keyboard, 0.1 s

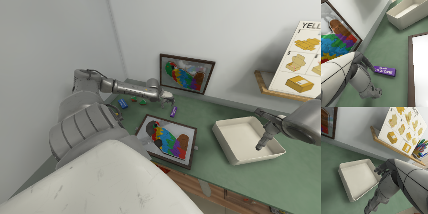R 404 414 226, 0 100 0, 77 0 64, 104, tips 9 -10 133, 25 112 135, 7 113 135, -11 113 131. L 56 646 606, -1 100 -2, -92 -1 -38, 37, tips 13 -14 134, 16 -87 135, 7 -47 80, -11 -43 71. Base. Head 50 47. Camera 719, 0 73 68, 100 0 0

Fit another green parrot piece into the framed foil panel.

L> f1 w12 q8
